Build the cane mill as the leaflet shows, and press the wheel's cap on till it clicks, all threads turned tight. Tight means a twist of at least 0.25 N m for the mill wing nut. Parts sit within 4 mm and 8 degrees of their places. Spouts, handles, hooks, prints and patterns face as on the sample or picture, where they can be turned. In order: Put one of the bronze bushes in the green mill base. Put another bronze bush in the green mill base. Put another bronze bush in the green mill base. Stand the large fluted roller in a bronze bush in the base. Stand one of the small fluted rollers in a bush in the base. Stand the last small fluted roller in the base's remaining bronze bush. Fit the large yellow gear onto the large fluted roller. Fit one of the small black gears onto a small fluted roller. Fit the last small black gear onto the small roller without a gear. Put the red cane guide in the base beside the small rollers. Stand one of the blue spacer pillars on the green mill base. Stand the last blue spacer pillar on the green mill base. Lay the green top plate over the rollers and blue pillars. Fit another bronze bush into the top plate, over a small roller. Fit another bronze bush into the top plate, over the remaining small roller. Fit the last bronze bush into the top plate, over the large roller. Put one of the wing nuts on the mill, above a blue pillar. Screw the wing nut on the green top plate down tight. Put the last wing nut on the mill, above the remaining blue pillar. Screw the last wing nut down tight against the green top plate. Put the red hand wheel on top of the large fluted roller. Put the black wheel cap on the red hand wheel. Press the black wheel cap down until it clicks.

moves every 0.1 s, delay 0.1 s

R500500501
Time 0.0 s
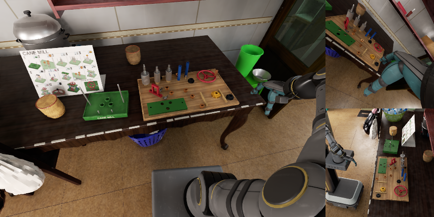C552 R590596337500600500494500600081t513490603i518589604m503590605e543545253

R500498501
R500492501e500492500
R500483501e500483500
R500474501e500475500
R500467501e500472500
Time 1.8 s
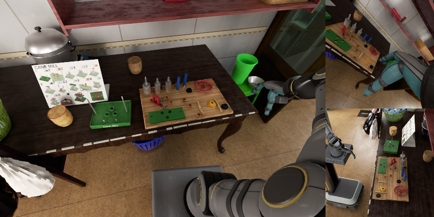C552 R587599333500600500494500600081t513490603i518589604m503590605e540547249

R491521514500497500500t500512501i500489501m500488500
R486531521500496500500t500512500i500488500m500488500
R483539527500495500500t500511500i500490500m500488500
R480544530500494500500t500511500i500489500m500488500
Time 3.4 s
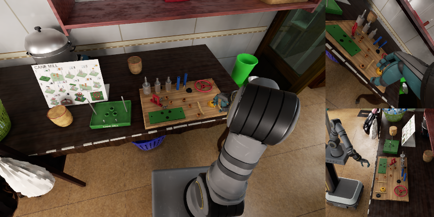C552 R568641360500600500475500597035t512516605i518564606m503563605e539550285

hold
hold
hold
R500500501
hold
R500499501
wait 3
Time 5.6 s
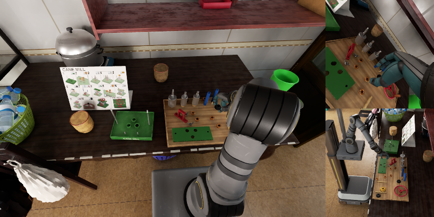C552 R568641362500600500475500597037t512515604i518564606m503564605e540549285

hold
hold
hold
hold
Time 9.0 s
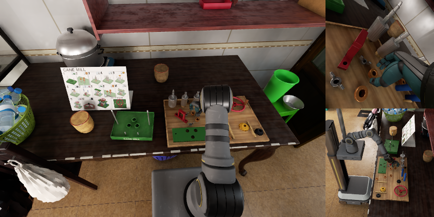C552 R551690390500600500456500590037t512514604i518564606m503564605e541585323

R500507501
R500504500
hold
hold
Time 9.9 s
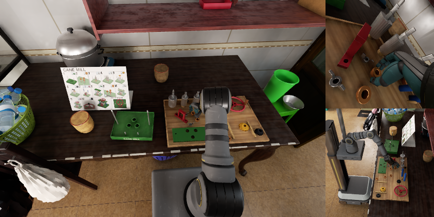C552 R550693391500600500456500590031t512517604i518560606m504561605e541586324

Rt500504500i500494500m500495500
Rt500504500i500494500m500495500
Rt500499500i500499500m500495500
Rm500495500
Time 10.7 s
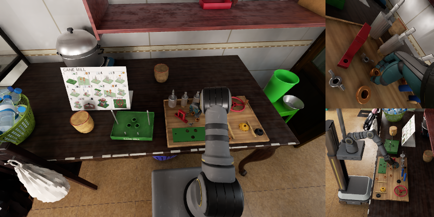C552 R550693391500600500456500590022t512520605i518554606m503554605e541586324

Rt502516495i499489496
hold
Rt503516496
Ri499488496m500496499
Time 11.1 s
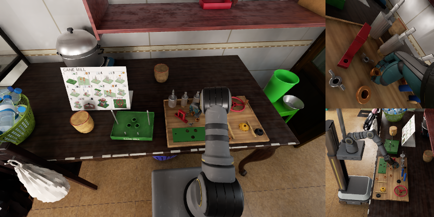C552 R550693391500600500456500590021t512521604i518554606m503555605e541586324

Rt503516496
R501498500t502517496i499487496
R501495500t502518495
R499488500
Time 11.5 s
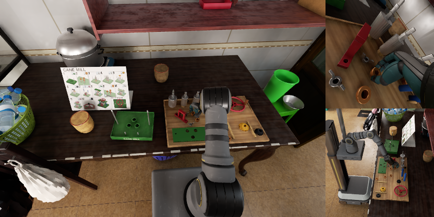C552 R551693391500600500456500590021t512521604i518554606m503554605e541586324

R495478499500501500500i499486495m501496498
R488467499500502500500t503519494
R479457499500503500500
R468452498500503500500i498486495m500495498
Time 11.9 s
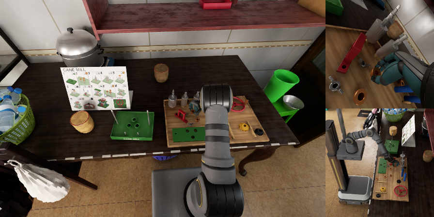C552 R548685390500600500458500591020t512521604i519554606m504554605e540581322

R458452497500503500500t503520494i498485495
R450457496500504500500
R444462495500504500500
R440469495500504500500
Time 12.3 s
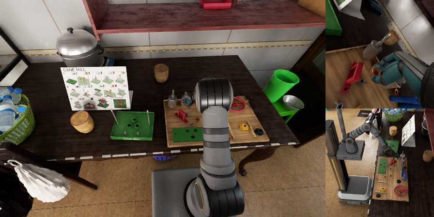C552 R532669389500600500462500592020t512521604i518555606m503554605e530567312

R437475495500504500500e469485478
R435483495500504500500e467491481
R433489494500504500500e464497483
R432495494500504500500
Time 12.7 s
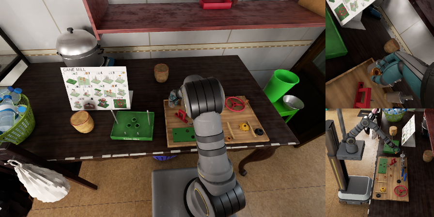C552 R511662388500600500466500594020t512521604i518555606m503554605e520563305

R432500494500504500500
R433506494500504500500
R433512493500504501500
R435517492500504501500
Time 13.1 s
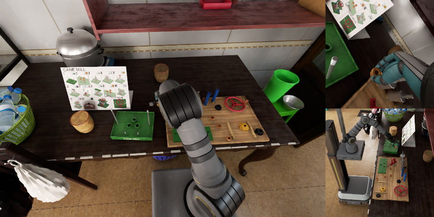C552 R488663386501600500470501596020t512521604i518555606m503554605e506567301

R436521490500504501500
R438525487500504500500
R440528483501504500500
R447530481501504500500
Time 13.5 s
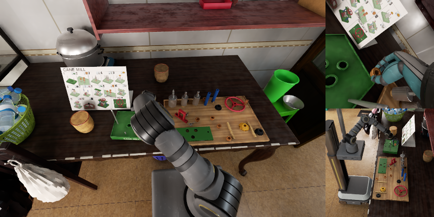C551 R474668383500600499474501596020t512521604i518555606m503554605e498573298

R456531480
R469528484500502501500
R482522489
R492514495
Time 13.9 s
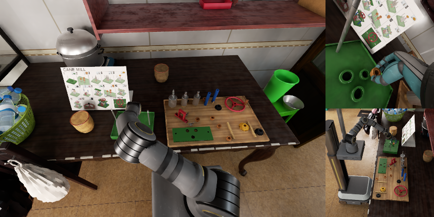C551 R459679377500600500477500597020t512521604i518555606m503554605e486587290

R497507498
hold
hold
hold
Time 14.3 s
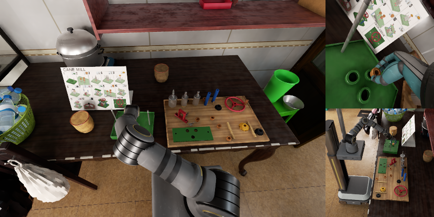C551 R458681376500600500477500597020t512521604i518555606m503554605e485588290

hold
hold
R502499500
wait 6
R501500500498501500500
R501501501495501500500e497508499
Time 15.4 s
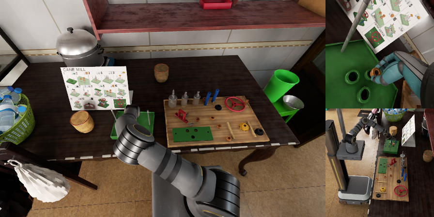C551 R458681376500600499477501597020t512521604i518555606m503554605e485588290

R500502501493500500500
R500502502492500501500
R500503502493500501500
R501503502494500500500
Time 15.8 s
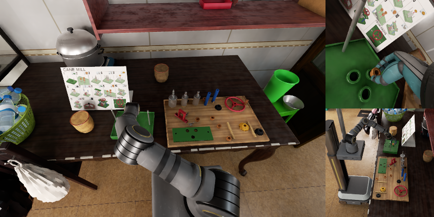C551 R458682376500600492478508597020t512521604i518555606m503554605e485590291

R501503502
R501503501
R500502502499500500500t501520494m500496499
R500502502
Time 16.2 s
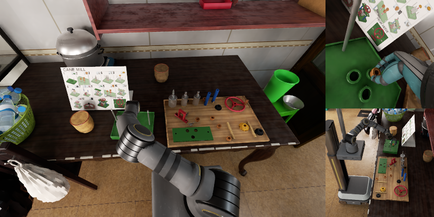C551 R458683376500599488477512597020t512521604i518555606m503554605e485593293

R500501503501500500500
R500500502502500501500
R501501501505500501500
R501501499507500502500
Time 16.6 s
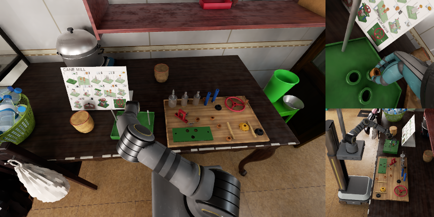C551 R458684377500599489477511597020t511522604i518554606m503555605e485593293

R501502497508500502500
R502503496508500502500t504520493m501495498
R502504497
R502505498
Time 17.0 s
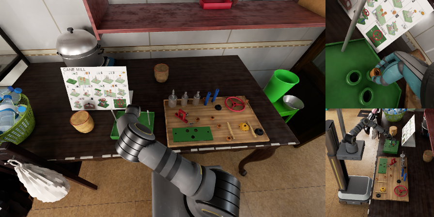C551 R458684377497600498477501597020t511522604i518554606m503555605e486590293

R501505499501500500500
hold
hold
hold
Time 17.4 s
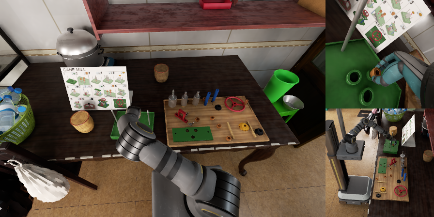C552 R454686376497600500478499598020t511522604i518554606m504554605e481591293

R501504499t503515496i499488496m500496499
R501503499t501505499i500496499m500499500
Rt500499500i500501500m500501500
R501501499t500499500i500501500m500501500
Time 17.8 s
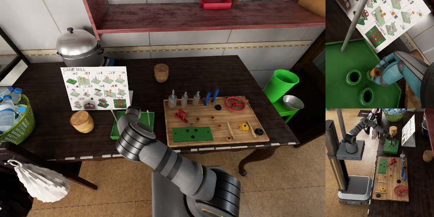C552 R454686376497600500478499598021t511521604i518555606m503555605e481591293

R501498499t500498500i500502500m500502500
R501492499t500498500i500502500m500502500
R501489500t501496500i500505500m500505500
R501488500i500505499m500505499
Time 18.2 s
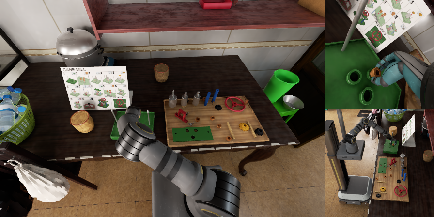C551 R458683376497600499477500597026t511519604i518558606m503558605e486589292

R501491500t502499501m500504500
Ri500501500m500501500
hold
hold
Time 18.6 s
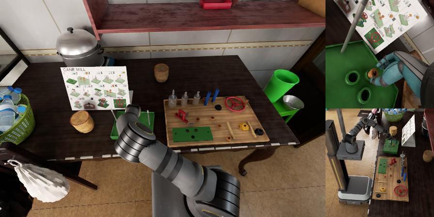C551 R458681376497600500477500597032t512517605i518562606m503561605e486587291

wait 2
R502501496504500501500t500506500i500493500m500495500
R504503492508501502500
R507506488510501502500m500495500
R504501488510500502500t500504499i500496499m500499500e539472535
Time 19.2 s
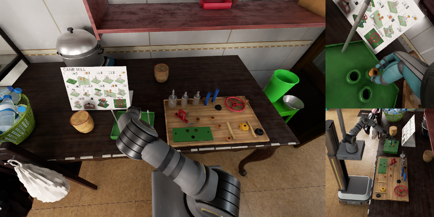C551 R459682375496600505478494597023t513522605i518556606m503557605e488585292

R501499491507499502500t501507498i500493498m500498499e532481528
Re519492517
R498502497t500504499
R499505498500500500500
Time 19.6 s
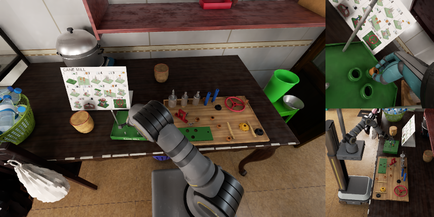C552 R454683372494599514479485597015t513528603i518556606m503555604e493579301

R499508498
R500511498t500501500
R501513498t500502499i499496499m500499500
R501514500t500495501i500503501m500500501
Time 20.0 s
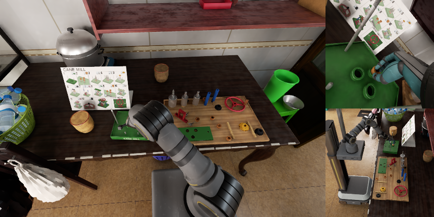C552 R454685372494599514479485597011t513529603i518551604m503555604e493580302

R501515500i500505502
R501516500i500506502m500500502
R501514500i500506502
Rm500501502
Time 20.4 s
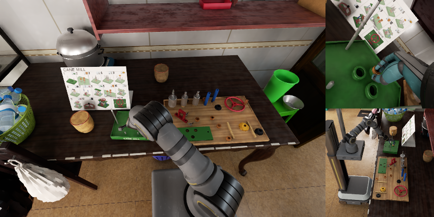C552 R454686373494599515479484596015t513524604i518551604m503553604e493582303

R502509499i500508502m500502502
R502504499
R502500500i500509502m500502503
R503497501m500502502
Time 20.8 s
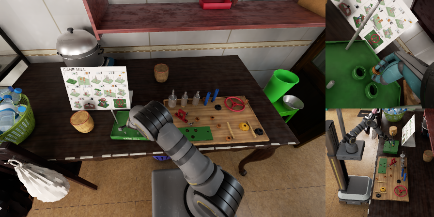C552 R454687372494599514478485596018t513524604i518555606m503554605e494582303

R502497501m500502502
R502497501i500498499
Ri500496499m500500499
Ri500496499
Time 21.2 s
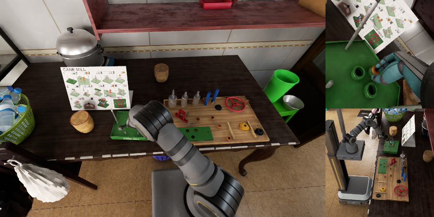C551 R459684372494599513478486596021t513524604i518558606m503556607e498579302

Ri500497500m500499499
hold
R501498500t500494501i500506500m500506500
R502494501t500491501i500509500m500509500
R504485505
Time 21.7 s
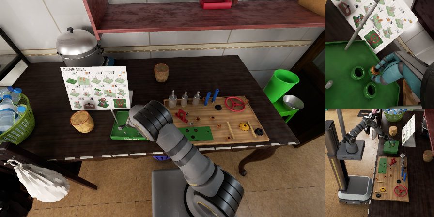C551 R459683372494599513478486597027t513520605i518559606m503559606e498578302

R508473512t500495500
R515464519499500500500
R525460525
R537462526498501500500
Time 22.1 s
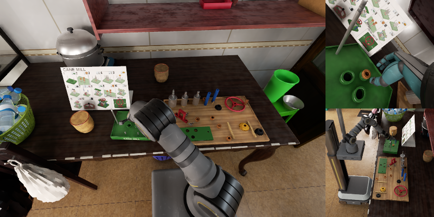C551 R463673377494599513478486597036t513515605i518564606m503564606e500573300

R549467524
R559474519498501499500
R565481514
R568487510
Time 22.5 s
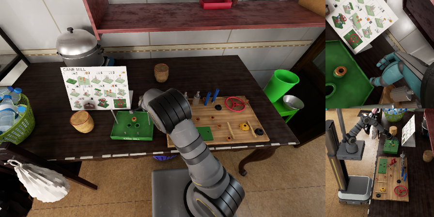C551 R478664384495599511479488597036t513515605i518564606m503564606e508567302

R569491507499500499500
R570493506
R570495504498500499500
R571496504
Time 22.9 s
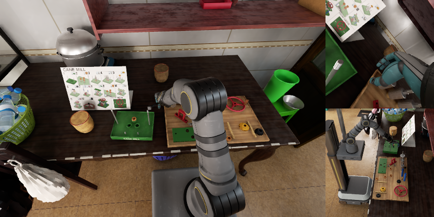C552 R496663386496599510479489597036t513515605i518564606m503564606e523563306

R571498503498501500500
R571501502498501500500
R571503500498501499500
R571507498498501499500
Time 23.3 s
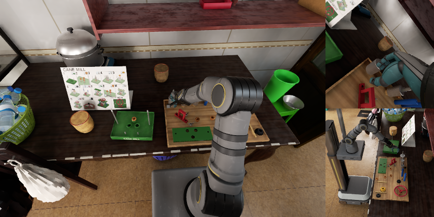C552 R522663386497600508480492598036t513515605i518564606m503564606e545561306

R571509497498501499500
R569513495498501499500
R568517493498501499500
R565522490498501499500
